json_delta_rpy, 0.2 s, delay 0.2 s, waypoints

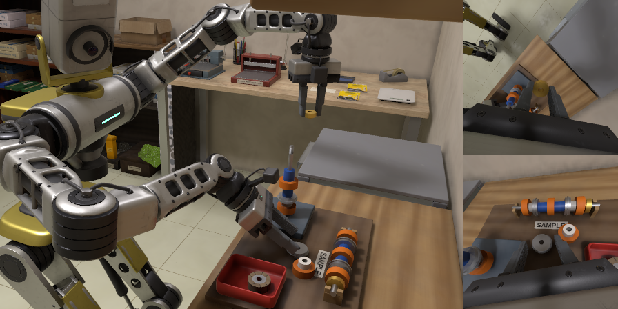R 555 -67 49, 75 16 -64, 21 -98 0, 53. L 537 198 234, 0 0 -100, 90 44 0, 29. Base. Camera 648 -786 554, -27 87 -41, 95 31 2

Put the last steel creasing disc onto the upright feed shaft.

{"right": {"position": {"x": 12.0, "y": 2.7, "z": -14.0}, "rotation": {"roll": 0.0, "pitch": -0.4, "yaw": -0.1}}, "left": {"position": {"x": 0.6, "y": 0.4, "z": -0.7}, "rotation": {"roll": 0.2, "pitch": 0.0, "yaw": -0.2}, "grip": 0.00}, "base": {"forward": -0.6, "left": -0.1, "turn_left": 0.0}}
